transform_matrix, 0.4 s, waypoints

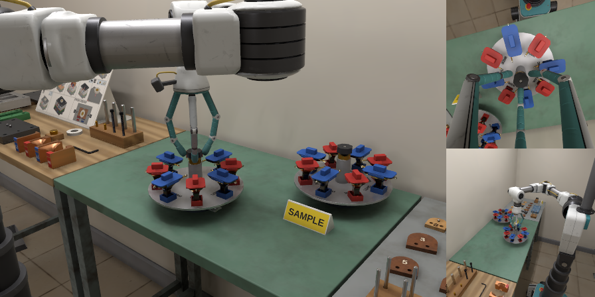R 437 -151 127, -1 0 -100, 60 80 -1, 41, tips 0 -28 199, 23 14 200, -23 13 200. Base. Camera -133 -880 496, 63 69 -36, 73 -68 -3
matrix: -0.801 0.599 -0.009 0.437 0.599 0.801 0.000 -0.151 0.008 -0.005 -1.000 0.127; gripper: 0.041; thumb: 0.000 -0.028 0.199; index: 0.023 0.014 0.200; middle: -0.023 0.013 0.200
base: 0.000 0.000 0.000

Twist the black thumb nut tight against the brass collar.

matrix: -0.780 0.626 -0.010 0.437 0.626 0.780 0.003 -0.151 0.010 -0.004 -1.000 0.128; gripper: 0.035; thumb: 0.000 -0.024 0.199; index: 0.019 0.011 0.200; middle: -0.020 0.011 0.200
